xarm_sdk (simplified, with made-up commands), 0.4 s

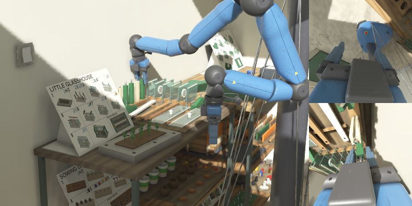R 551 -582 133, -11 -23 -97, 91 -42 0, 34. L 212 251 134, 0 0 -100, 0 -100 0, 94. Base. Camera 301 1917 734, 7 -96 -28, -100 -7 1
right.set_servo_cartesian([550.8, -581.6, 133.2, 180.0, 15.0, 65.0])
right.set_gripper_position(307)
left.set_servo_cartesian([211.6, 250.8, 134.3, 180.0, 0.0, -0.1])
left.set_gripper_position(850)
base.move(0.0, 0.0, 0.0)

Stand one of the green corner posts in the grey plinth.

right.set_servo_cartesian([550.9, -581.8, 133.8, 180.0, 15.0, 65.0])
right.set_gripper_position(0)
left.set_servo_cartesian([211.5, 250.9, 134.3, 180.0, 0.0, -0.1])
base.move(0.0, 0.1, 0.0)
